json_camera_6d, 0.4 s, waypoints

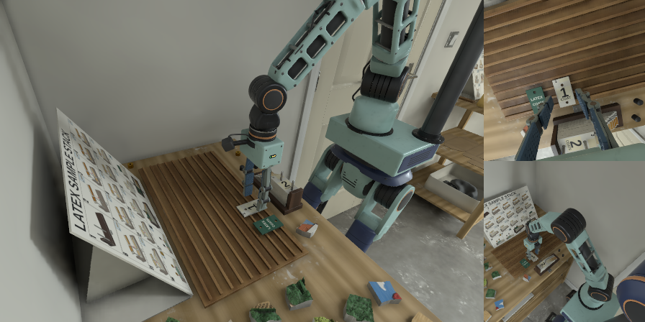R 34 93 730, -7 84 55, -52 -50 70, 55. Base. Camera 533, 7 -83 -55
{"arm": {"position": [0.034, 0.093, 0.730], "rotation": [-0.854, 0.234, -0.464, -0.515, -0.498, 0.697], "gripper": 0.055}, "base": [0.000, 0.000, 0.000]}

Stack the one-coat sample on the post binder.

{"arm": {"position": [0.032, 0.110, 0.741], "rotation": [-0.846, 0.241, -0.475, -0.528, -0.495, 0.690], "gripper": 0.055}, "base": [0.000, 0.000, 0.000]}
